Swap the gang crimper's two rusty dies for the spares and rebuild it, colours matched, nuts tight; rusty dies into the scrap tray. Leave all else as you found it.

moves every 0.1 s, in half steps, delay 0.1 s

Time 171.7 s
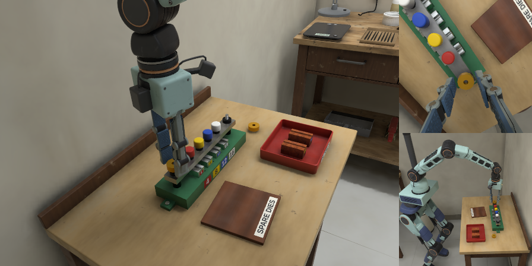C533 R479592365500600500569500428040e548481328

R500500500500386500500
R500500500500384500500
R500500500500384500500
R498500501500384500500
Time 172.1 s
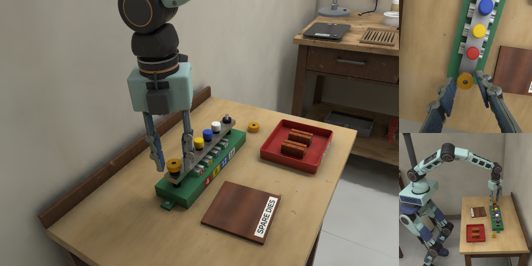C533 R479592365500600500600500506040e552483334

R500500500500386500500
R502500499500382500500
R500500500500408500460
R500502500500458500500
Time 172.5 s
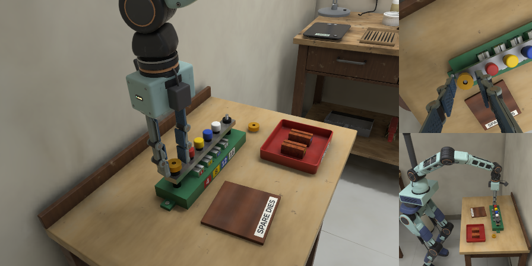C533 R479592365500600500561500579040e556487338

R500500500500490500500
R500500500
hold
hold
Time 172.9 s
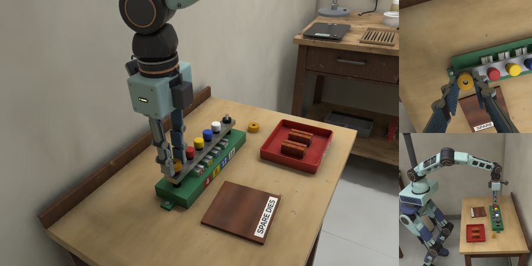C533 R479592365500600500552500585027e557488339

R500500500500526500500
R500500500500572500500
R500500500500606500500e489488485
R500500500500616500500
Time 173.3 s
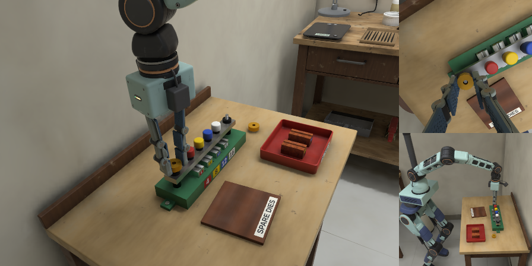C533 R479592365500600500579500562027e556487338

R500500500500618500500
R500500500500616500500
R500500500501616502500
R500500500501616502500
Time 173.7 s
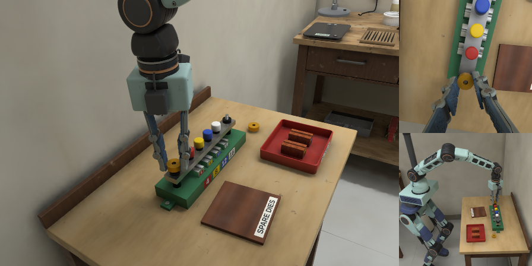C533 R479592365500600499598500479027e552484334

R500500500500616500500
R500500500500616500500
R500500500502616499500
R500500500502616499500
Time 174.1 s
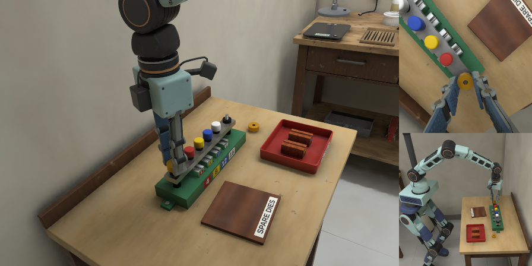C533 R479592365500600499546499411027e548481328

R500500500500616500500
R500500500500616500500
R500500500502616499500
R500500500502616499500
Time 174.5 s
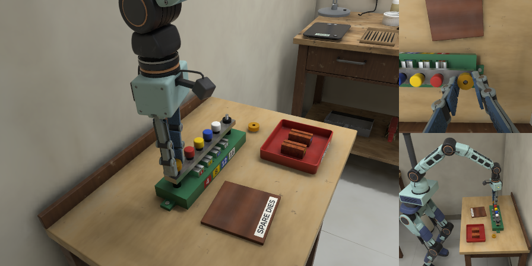C533 R479592365500600499461499408027e544479323

R500500500500616500500
R500500500500618500500
R500500500500616500500
R500500500499618498500
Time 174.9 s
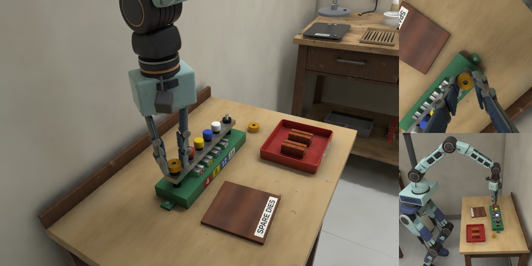C533 R479592365500600500405499470027e539478317

R500500500499618498500
R500500500500616500500
R500500500500614500500
R500500500499618498500
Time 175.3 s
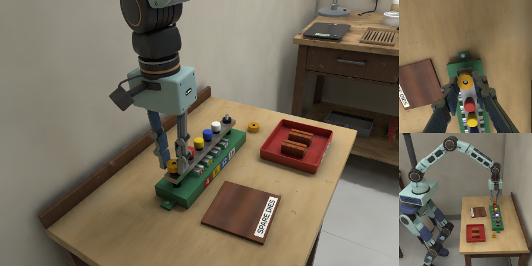C533 R479592365500600499416500554027e535479312

R500500500499618498500
R500500500499616498500
R500500500499616498500
R500500500499618498500
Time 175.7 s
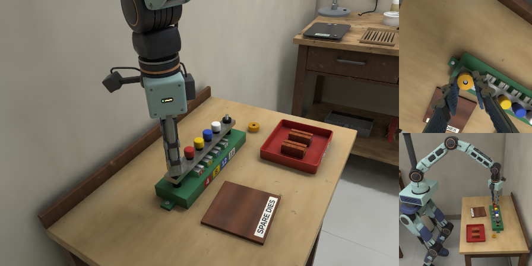C533 R479592365500600500487500599027e530480306

R500500500500594500500
R502500499500548500500
hold
hold
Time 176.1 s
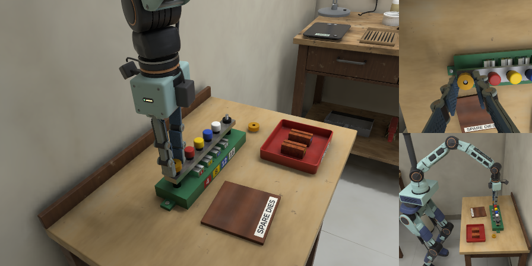C533 R479592365500600500538501593029e527482303

hold
hold
R500500500500502500515
hold
R500500500
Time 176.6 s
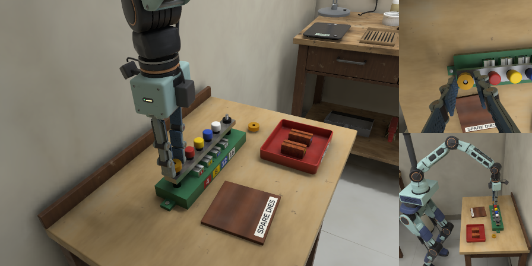C533 R479592365500600499538501592037e527482302

hold
hold
R500500500
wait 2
R500480500500490500500
R503462503500476500500
